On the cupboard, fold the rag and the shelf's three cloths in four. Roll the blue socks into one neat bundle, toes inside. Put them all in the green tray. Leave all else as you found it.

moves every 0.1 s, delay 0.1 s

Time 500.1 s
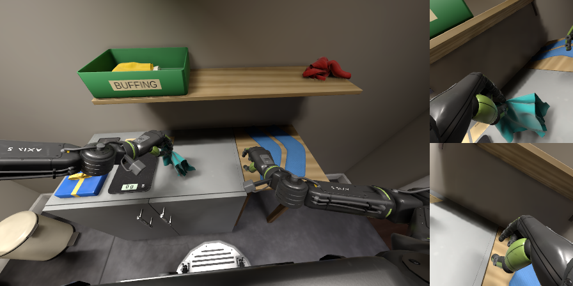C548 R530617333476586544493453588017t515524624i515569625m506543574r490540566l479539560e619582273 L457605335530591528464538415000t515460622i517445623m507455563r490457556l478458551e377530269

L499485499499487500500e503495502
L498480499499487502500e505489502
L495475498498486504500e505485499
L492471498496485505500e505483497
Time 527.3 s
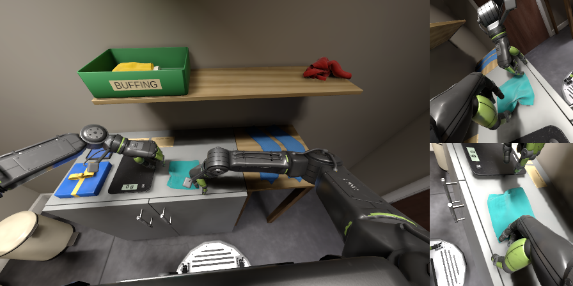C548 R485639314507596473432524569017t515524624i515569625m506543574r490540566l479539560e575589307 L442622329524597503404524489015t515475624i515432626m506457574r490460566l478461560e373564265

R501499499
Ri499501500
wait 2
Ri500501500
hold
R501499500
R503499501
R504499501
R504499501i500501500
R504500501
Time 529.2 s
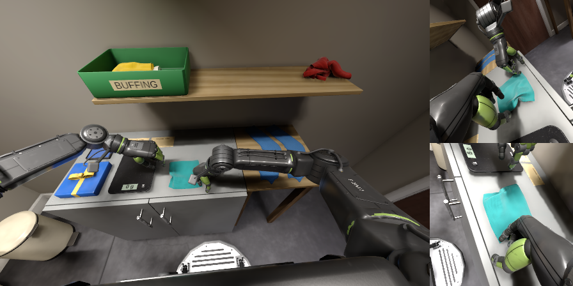C548 R488639317507596473432524569017t515524624i515569626m506543574r490540566l479539560e579588306 L442622329524597503404524489015t515475624i515432626m506457574r490460566l478461560e373564265

R504499501
R504500501
R504500502i500501499
hold
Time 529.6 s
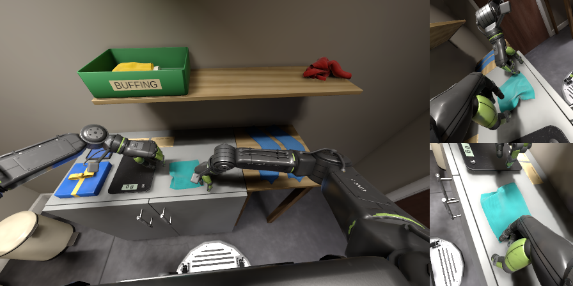C548 R490639318507596473432524569017t515524624i515570626m506543574r490540566l479539560e580588306 L442622329524597503404524489015t515475624i515432626m506457574r490460566l478461560e373564265

R502499500
hold
hold
Ri500499500
R501497498
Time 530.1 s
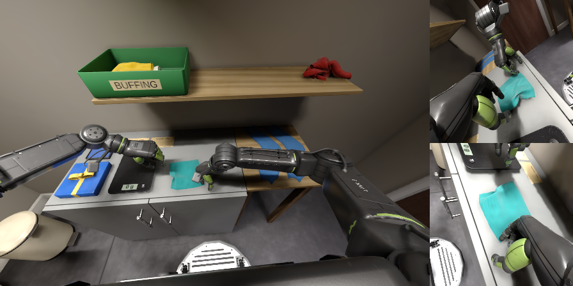C548 R491639318507596473432525569017t515524624i515570625m506543574r490540566l479539560e581588305 L442622329524597503404524489015t515475624i515432626m506457574r490460566l478461560e373564265

R503493498501500502500
R505488498503500503500 L502499500
R507485496504500504500 L504500501500500501500
R508485496505500505500 L505500501500500502500
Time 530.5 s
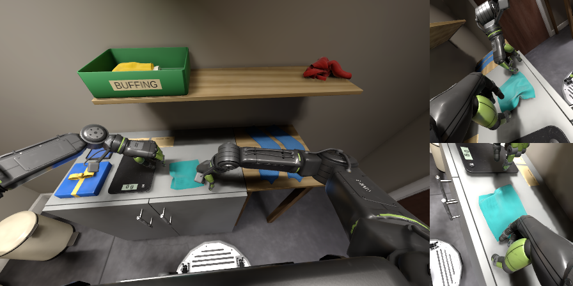C548 R492636318504597476431521570017t515524624i515570625m506543574r490540566l479539560e583587305 L443622329524597503404524489015t515475624i515432626m506457574r490460566l478461560e373564265

R508487495506500506500 L504500501
R507491494506500506500 L505501501500500501500
R507496493506500506500 L505501501500499502500
R507499493507500507500 L506501501500499502500
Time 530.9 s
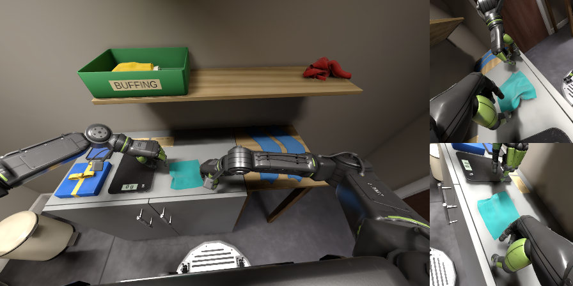C548 R494631316496599485430508571017t515524624i515570625m506543574r490540566l479539560e590586302 L444623330522598502403522489015t515475624i515432626m506457574r490460566l478461560e374564267

R508500491509500508500 L508501502500500503500
R508500489510500508500t500503500i500498500r500500499l500500499 L511502502500499504500
R508500488510500509500t501500500i500500501r500501500l500501500 L513503502500499504500
R509501488511501510500t500499500r500501500l500501500 L515505502499499505500
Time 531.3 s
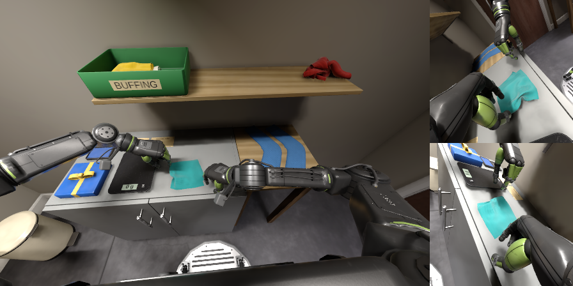C548 R497632313484599499430490571015t515525624i515569625m506543574r490540566l479539559e598590294 L448624331517599502402517488015t515475624i515432626m506457574r490460566l478461560e376564269

R509501487512501510500l500500501 L515505503499498506500
R508501486512500510500l500499500 L516505504500498506500
R508501486513500510500i500500499r500499500e518509467 L517506503500498505500
R508501486513501510500e517508464 L516507502500499505500
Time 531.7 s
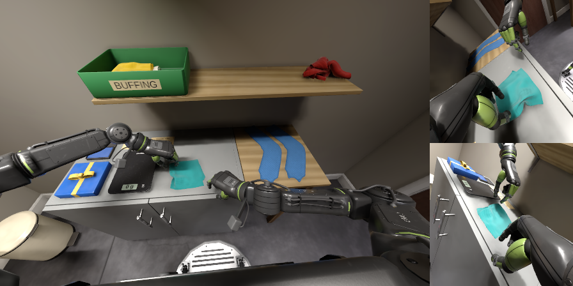C548 R499632309472595514433470568017t515524624i515570626m506543574r490541566l479539560e606595281 L453626332510600501402510485015t515475624i515432626m506457574r490460566l478461560e379564275

R508501485513501511500e515508461 L515507502500499505500
R507502486513501510500 L513506502500499504500
R507503487512501509500 L510506501
R506502488512501509500 L507506501500499501500
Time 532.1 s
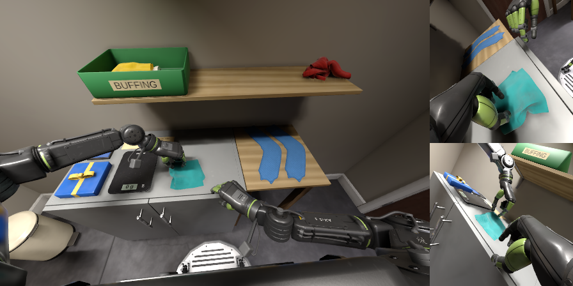C548 R502633303457583534441445560017t515524624i515570625m506543574r490540566l479539560e613598264 L460630334503600501401503484015t515475624i515432626m506457574r490460566l478461560e383564281

R506502488512500509500 L505508500e505500506
R506503489511500508500 L504508499
R505503490509501506500 L504508500
R503502491508501505500 L503508500
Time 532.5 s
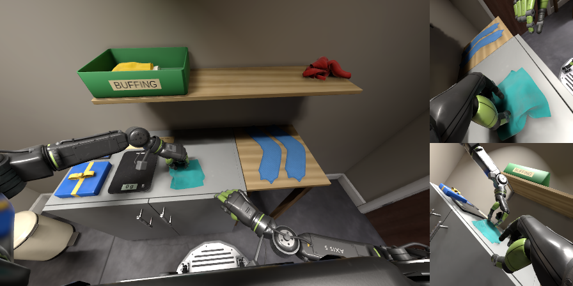C548 R505634299447571547449429549017t515524624i515570625m506543574r490540566l479539560e615601248 L462634334502600500402502483015t515475624i515432626m506457574r490460566l478461560e385564284

R503501493507500505500 L503508499
R502500494505500504500 L502506499
R501500496503500503500 L501504500
R500499498 L501502500
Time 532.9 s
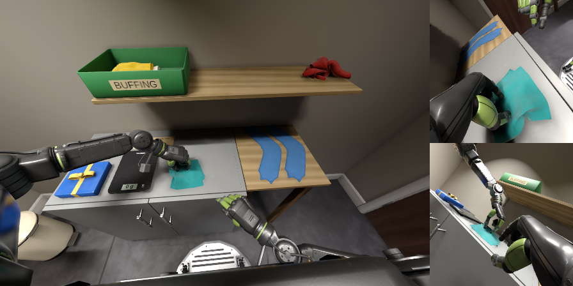C548 R506634296443563553454422543017t515524624i515570625m506543574r490540566l479539560e615602242 L463637334502600500402502483015t515475624i515432626m506457574r490460566l478461560e387566285

R500499499
hold
hold
hold
hold
R500499500
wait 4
L500500499
hold
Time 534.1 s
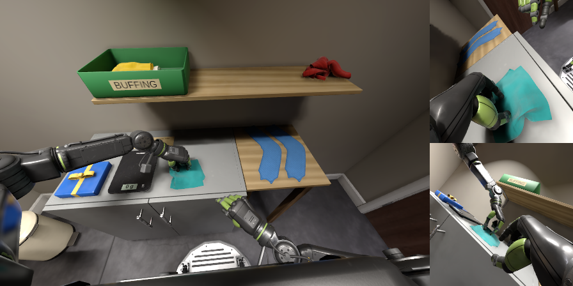C548 R506634296443562554455421542017t515524624i515570625m506543574r490540566l479539560e615602242 L464638334502600500402502483015t515475624i515432626m506457574r490460566l478461560e387566285

L500501499
hold
L500500499
L500500499
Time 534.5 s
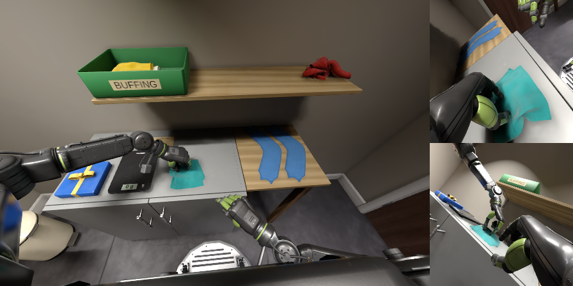C548 R506634296443562554455421542017t515524624i515570625m506543574r490540566l479539560e615602242 L463638334502600500402502483015t515475624i515432626m506457574r490460566l478461560e387567285

L500501499
hold
L500500499
L500500499
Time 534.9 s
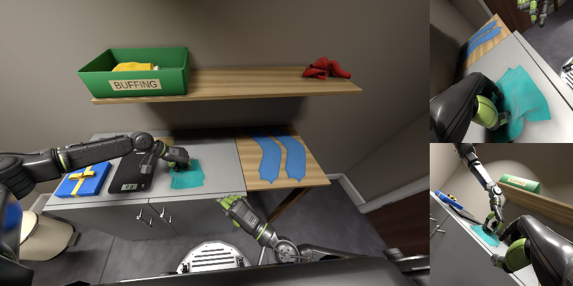C548 R506634296443562554455421542017t515524624i515570625m506543574r490540566l479539560e615602242 L463639334502600500402502483015t515475624i515432626m506457574r490460566l478461560e387567285

L500501499
hold
L500500500
L500500500
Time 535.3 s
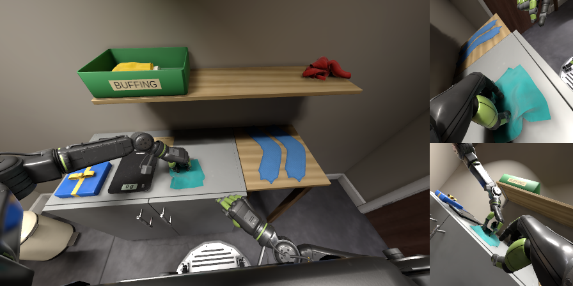C548 R506634296443562554455421542017t515524624i515570625m506543574r490540566l479539560e615602242 L463640334502600500402502483015t515475624i515432626m506457574r490460566l478461560e387567285

L500500499
L500501499
hold
L500500499
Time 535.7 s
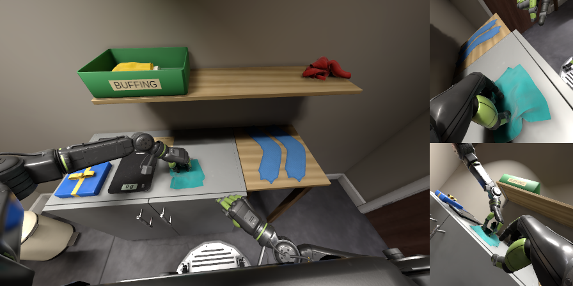C548 R506634296443562554455421542017t515524624i515570625m506543574r490540566l479539560e615602242 L463640334502600500402502483015t515475624i515432626m506457574r490460566l478461560e387568285

L500500499
L500501499
hold
hold
hold
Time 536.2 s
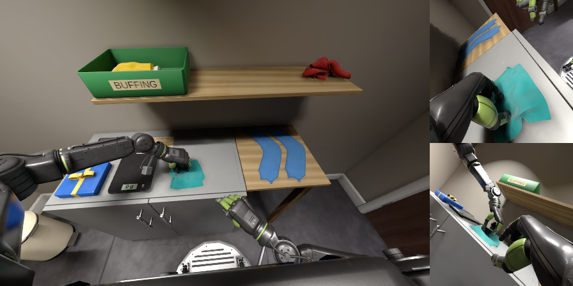C548 R506634296443562554455421542017t515524624i515570625m506543574r490540566l479539560e615602242 L463641334502600500402502483015t515475624i515432626m506457574r490460566l478461560e387568285

Li500499499
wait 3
Lt501500501i500500501
Lt501498500
L500499499500501500500t501493499i501505499m500500499r500500499l501500499
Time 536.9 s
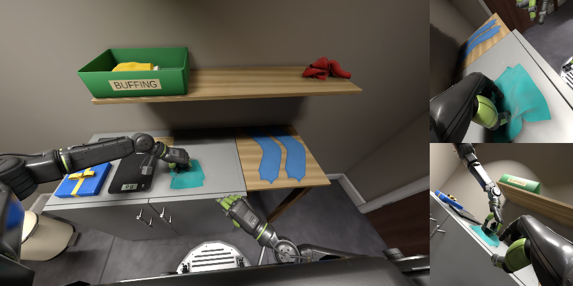C548 R506634296443562554455421542017t515524624i515570625m506543574r490540566l479539560e615602242 L463641334502600500402502483016t515475624i515432625m506457574r490460566l478461560e387568285

L500500497t501489498i501510498m500500497r500500497l501500497
L501500496500501500500t500493499i500506499
L501499495500502500500t500499500i500501500m500500497r500500497l501500497
L501499493500502500500m500500497r500500497
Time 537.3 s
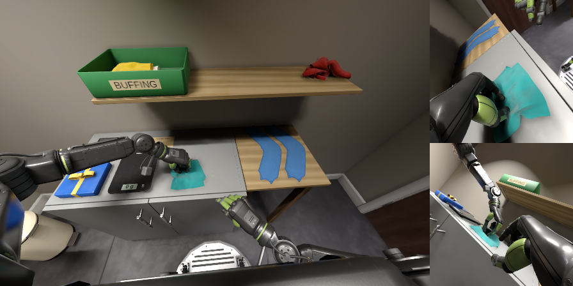C548 R506634296443562554455421542017t515524624i515570625m506543574r490540566l479539560e615602242 L463641334502600500401502484004t516467623i516438624m506457572r490460564l479461558e387568285

L501500492500502500500r500499498l500499499
L502500491500503500500i499498500r500499500
L502500490500504500500t500501501i499498501m500500501
L502501490500504500500t500502501m500500502r500500502l500500501
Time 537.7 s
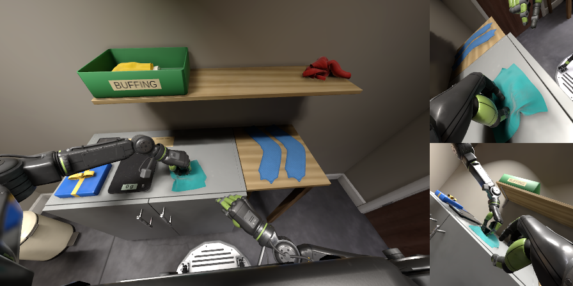C548 R506634296442562554455421542017t515524624i515570625m506543574r490540566l479539560e615602242 L464641331502600500401502488005t515467623i516437624m506457569r490460561l479460556e387568284

L502500490500503500500m500500503l500500502
L501501489500503500500t500501500i500501500
L501501488500504500500r500500501
L502500488499504501500m500499501
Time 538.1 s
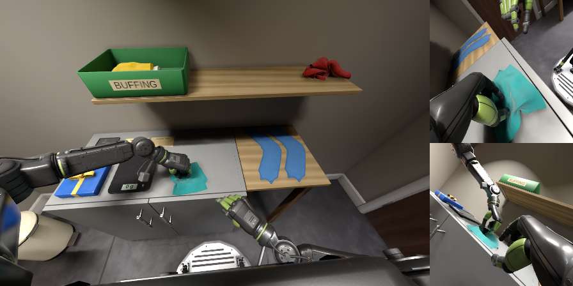C548 R506634296442562554455421542017t515524624i515570625m506543574r490540566l479539560e615602242 L465641327502600501400502493006t515468624i515436625m506457571r490460563l479460557e386569283

L502500489499504501500r500500501l500501501
L502500490500504500500m500500501
L502500490500503500500
L502500491500503500500
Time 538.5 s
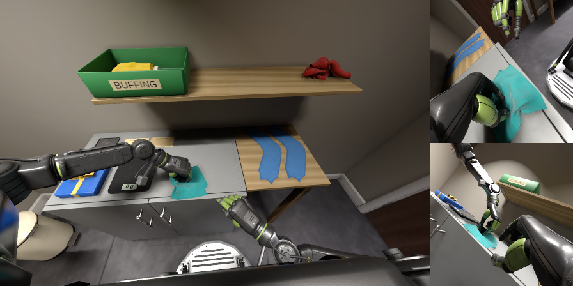C548 R506634296442562554455421542017t515524624i515570625m506543574r490540566l479539560e615602242 L466641322501600500400501499007t514468624i516437625m506456572r490460564l478461558e385569283

L501500492500503500500
L501500493
L501500494500501500500
L500500496500501500500r500500501
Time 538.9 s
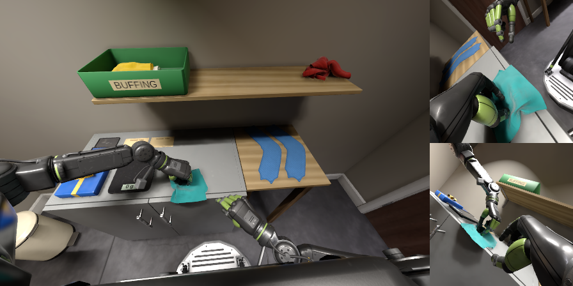C548 R506634296442562554455421542017t515524624i515570625m506543574r490540566l479539560e615602242 L467641319501600500400501503007t514468624i516437625m506457573r490460564l478461558e385569282

L500500498500501500500
Li500499500
L500500499m500500501
hold
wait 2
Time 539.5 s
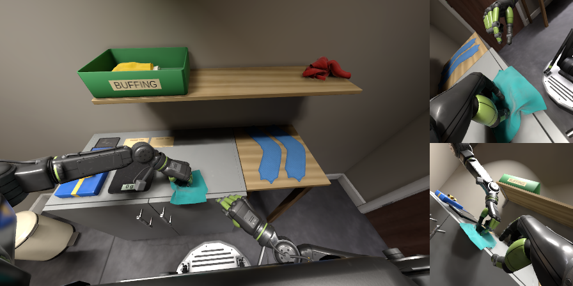C548 R506634296443562554455421542017t515524624i515570625m506543574r490540566l479539560e615602242 L467641318502600500400501504007t514468624i516436625m506457573r490460565l478461559e384569282

L500499498
L500499497
L500500495
L501500493
L501499493
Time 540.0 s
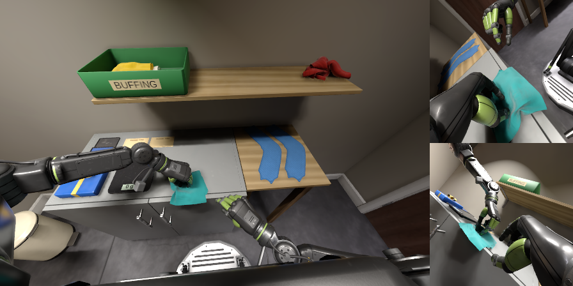C548 R506634296442562554455421542017t515524624i515570625m506543574r490540566l479539560e615602242 L467641316501600500400501504007t514468624i516436625m506457573r490460565l478461559e384569281

L500500494
L500500495
L501499496
hold
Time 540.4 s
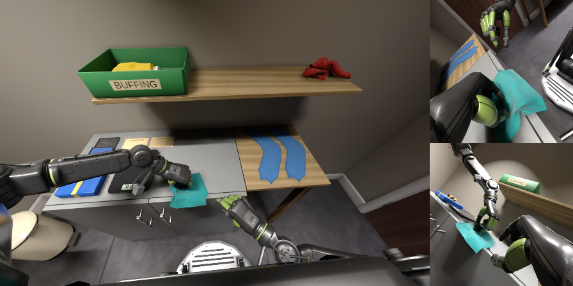C548 R506634296442562554455421542017t515524624i515570625m506543574r490540566l479539560e615602242 L467641314501600500400501504007t514468624i516436625m506457573r490460565l478461559e383569280

hold
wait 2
R500500499 L500497499
R499501498 L500495499t500503500i499498500l500500501
R498501498501500501500t500505499i500496499m500500499r500500499l500501499 L500491500t500506500i499496500m500500501r500500501
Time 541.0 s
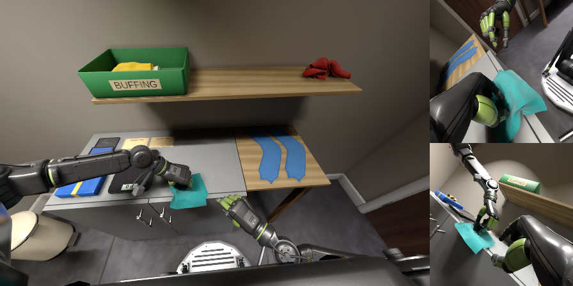C548 R506634296443562554455421542017t515524624i515570625m506543574r490540566l479539560e615602242 L467640313501600500400501504007t515468624i516436625m506457573r490460565l478461559e383568280

R497502498502500502500t500500501i500501500m500501500r500501500l500501500 L500488499t500506500i499496500
R496503497t500504500i500498500m500500499 L500486499
R496503497502500501500t500499500i500500501m500500501r500500501l500500501 L500485500t500502500i500498500
R497503497502500502500t500504499i500497500m499500500r500500499l501500500 L500485500
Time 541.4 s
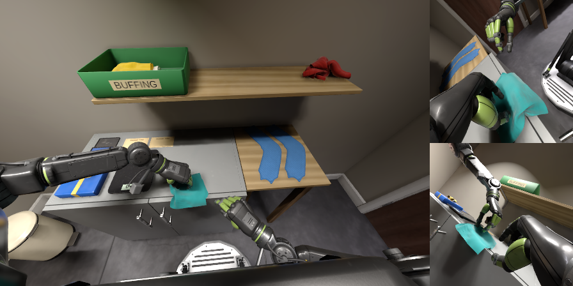C548 R504635295441560555457420541015t515526625i515569625m507544574r490541566l478540559e614603242 L467636313501600500400501504015t515474624i515432625m506457574r490460566l478461559e382567280

R497503498t500498500i500500501m500500501r500499500 L500486499
R496504499501500501500 L499487500499499500500
R496503499i500501500 L498487502498497499500
R496504499501500501500t500499500 L496488503497494499500
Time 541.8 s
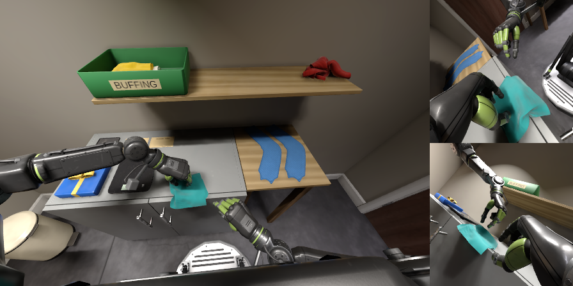C548 R503637295440557556458418539015t515526624i515568626m506543574r490540566l479540559e612605242 L467630314502600500400502504016t514475624i515431625m506457574r490460566l478461559e381564279

R495504499502500502500r500501500 L494488504496492499500
R494504500 L493487505495490498500
R494504500501500501500 L491486507494488497500
R494504500501500501500 L490487508493487497500e494492493
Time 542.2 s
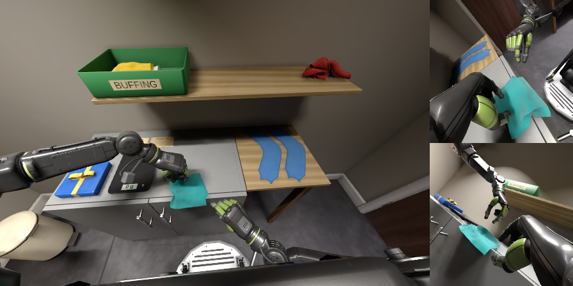C548 R501639295439555557460416537016t515525624i515568625m507543575r490540566l479540559e610608243 L465625315503600495400503494016t514475624i515431625m506457574r490460566l478461559e379562277

R495504499501500501500 L490488508493486498500
R495504499501500502500 L490488508493485498500
R495504500 L490488507493486497500
R495504500501500501500 L490490507493487497500
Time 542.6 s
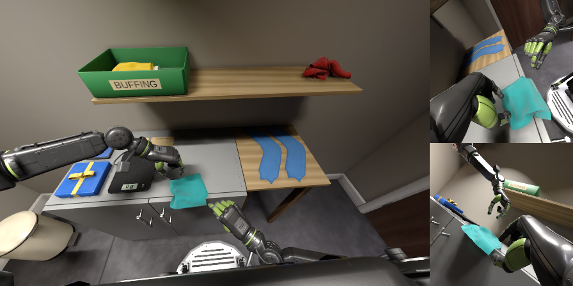C548 R498640295438553558461415536016t515525624i515569625m507543575r490540566l479540559e607610243 L461620318509599486404505473016t514475624i515431625m506457574r490460566l478461559e377559274

R496504500 L491491507494488498500
R496502500501500501500 L493492506495489499500
R497502500 L494493505496491499500
L496495503497493499500
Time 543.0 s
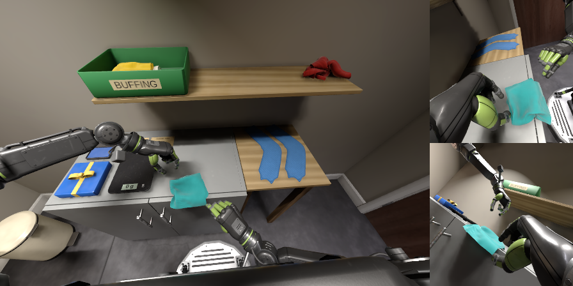C548 R496642295437551559463414535016t515525624i515569625m507543575r490540566l479540559e605612244 L457616321516596478411505454016t514475624i515431625m506457574r490460566l478461559e375558271

R499500499 L497496502498496499500
R499500499501500500500 L499498501499498500500
R500500499
hold
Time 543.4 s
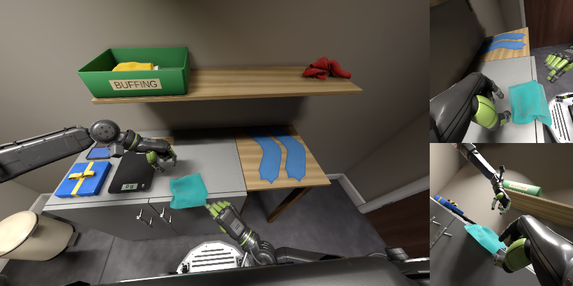C548 R495643295437550559463414534016t515525624i515569625m507543575r490540566l479540559e604613244 L455614323520595476416504446016t514475624i515431625m506457574r490460566l478461559e375558270

hold
R500499500500501501500t500499500i500501500
R500500500501502502500
R499501499503504502500t500498500i499502500 L500499499
R498503499504506503500
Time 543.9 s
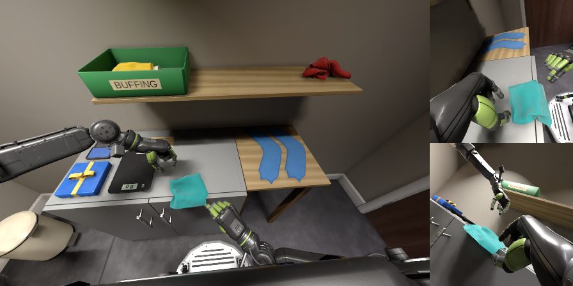C548 R495643295437549560465413534016t515525624i515569625m507543575r490540566l479540559e603614244 L455614323520595476416504446016t514475624i515431625m506457574r490460566l478461559e375558270

R497503500505508505500t500498500i500502500
R497503501506509505500
R496504501506509505500t500498500i500502500
R496504501505509505500t500498500i500502500
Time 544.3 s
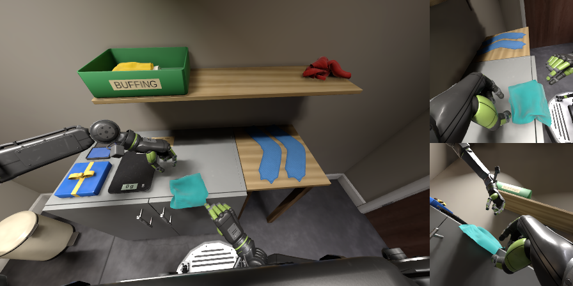C548 R494644296442540571474408531020t515523624i515571625m507543575r490540566l479540559e597618241 L455614323520595476416504446016t514475624i515431625m506457574r490460566l478461559e375558270

R496503502504507504500t501497500i500503500
R497501503504505502500t500498500i500502500
R497500503502503501500
R497500504
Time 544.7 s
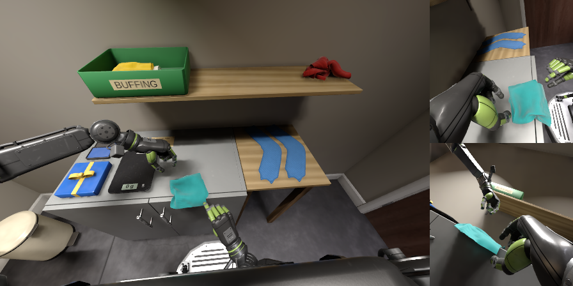C548 R492646297448532579483405526024t515520624i515574625m507543575r490540566l479540559e590623239 L455614323520595476416504446016t514475624i515431625m506457574r490460566l478461559e375558270

R497500504
R498499504
R498499504
R497499504
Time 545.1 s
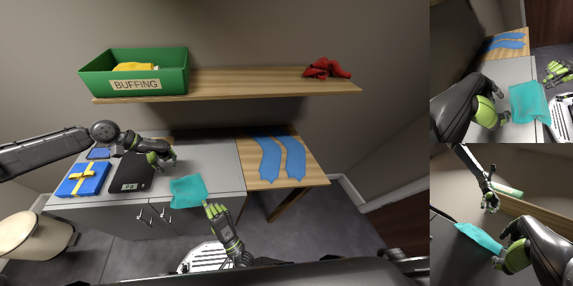C548 R491646299448531580483405526024t515520624i515574626m507543575r490540566l479540559e588623240 L455614323520595476416504446016t514475624i515431625m506457574r490460566l478461559e375558270

R497499504
R498499504
R498499504
R497499504
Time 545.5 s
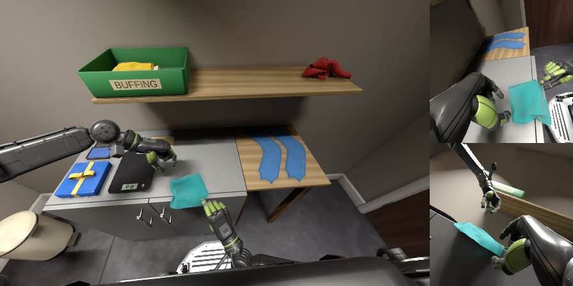C548 R490646301449531580483405526024t515520624i515574626m507543575r490540566l479540559e587624241 L455614323520595476416504446016t514475624i515431625m506457574r490460566l478461559e375558270

R498499504
R499499504
R499498502
R499496501
